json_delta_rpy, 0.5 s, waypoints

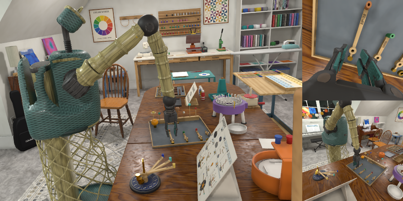R 613 -251 828, 0 -1 -100, 98 -19 0, 39. Base. Camera 132 -1646 1560, 24 92 -32, 96 -27 -8

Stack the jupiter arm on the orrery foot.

{"arm": {"position": {"x": -0.1, "y": -1.2, "z": -39.9}, "rotation": {"roll": 0.0, "pitch": 0.0, "yaw": -0.5}}, "base": {"forward": 0.0, "left": 0.1, "turn_left": 0.0}}
